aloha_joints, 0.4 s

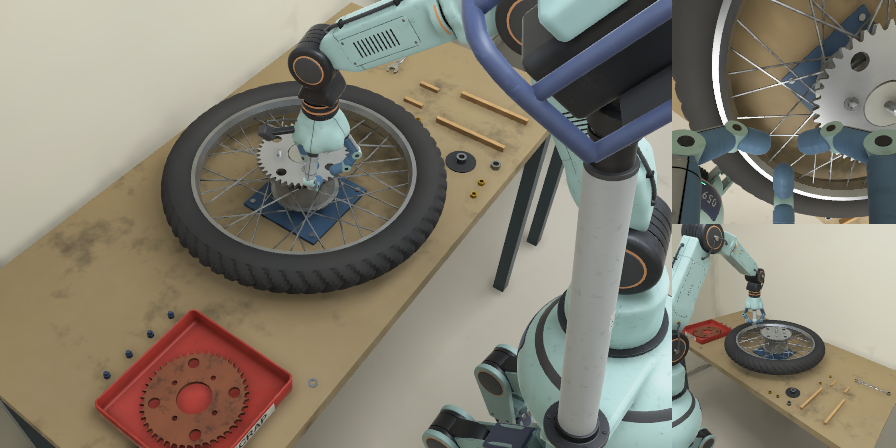R joints -15 14 100 -4 55 85, 444 117 187, 1 -1 -100, 37 -93 1, 25, tips 0 -21 133, 18 10 133, -18 10 132. Torso joints 194. Base. Camera -168 777 1083, 44 -49 -75, -76 -66 -1
[-0.264, 0.245, 1.753, -0.072, 0.961, 1.492, 0.18, 0.000, -0.021, 0.133, 0.018, 0.010, 0.133, -0.018, 0.010, 0.132, 0.194, 0.000, 0.000, 0.000]

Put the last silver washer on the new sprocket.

[-0.484, 0.194, 1.878, -0.115, 0.904, 1.679, 0.18, 0.000, -0.021, 0.133, 0.018, 0.011, 0.133, -0.017, 0.010, 0.132, 0.194, 0.000, 0.000, 0.000]
